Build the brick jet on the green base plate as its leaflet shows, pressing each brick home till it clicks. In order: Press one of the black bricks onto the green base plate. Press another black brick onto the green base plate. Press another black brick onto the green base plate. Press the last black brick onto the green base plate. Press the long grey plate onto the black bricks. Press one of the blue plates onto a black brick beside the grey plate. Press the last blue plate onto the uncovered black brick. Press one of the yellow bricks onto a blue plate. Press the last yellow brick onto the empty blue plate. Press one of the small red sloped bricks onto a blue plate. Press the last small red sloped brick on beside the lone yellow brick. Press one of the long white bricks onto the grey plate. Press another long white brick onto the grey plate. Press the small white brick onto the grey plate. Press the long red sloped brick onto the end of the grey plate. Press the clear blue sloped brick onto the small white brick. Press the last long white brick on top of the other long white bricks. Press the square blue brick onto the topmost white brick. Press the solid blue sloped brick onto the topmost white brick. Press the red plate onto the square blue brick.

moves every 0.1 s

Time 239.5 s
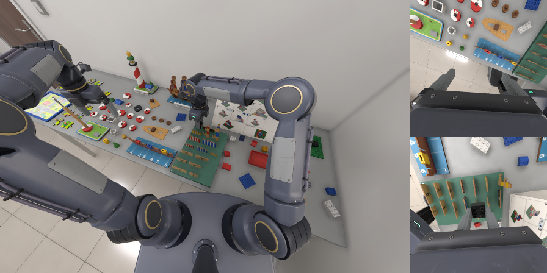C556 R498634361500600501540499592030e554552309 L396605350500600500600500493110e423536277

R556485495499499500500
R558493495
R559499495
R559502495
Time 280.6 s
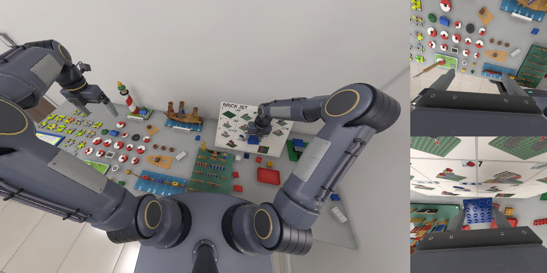C556 R575665356500600500599500490063e585552300 L395605350500600500600500493110e422536277

R556499490500502500500
R557499490500502499500
R556499489500502500500
R555499489500502500500
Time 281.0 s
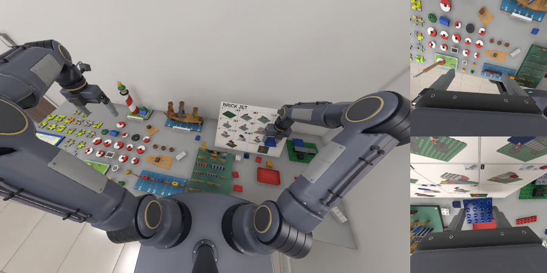C556 R597665352499600500599500487063e594553294 L395605350500600500600500493110e422536277

R557500489500502500500
R555500490500502499500
R556502490501502499500
R555506490
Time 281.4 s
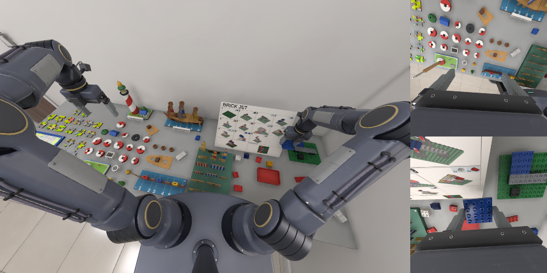C556 R621666347500600500599500484063e602557290 L395605350500600500600500493110e422536277

R552514490500502500500
R550522490
R544530492500502500500
R540536492
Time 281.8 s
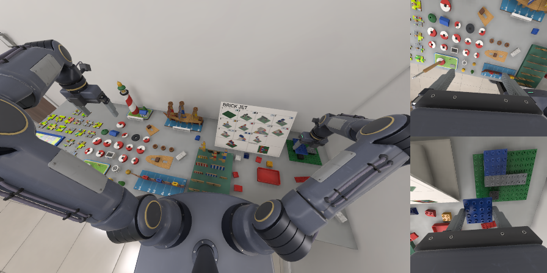C556 R642674343499600500598501482063e611567291 L395604350500600500600500493110e422536277

R533536493
R526532494500501499500
R515524497
R506517499
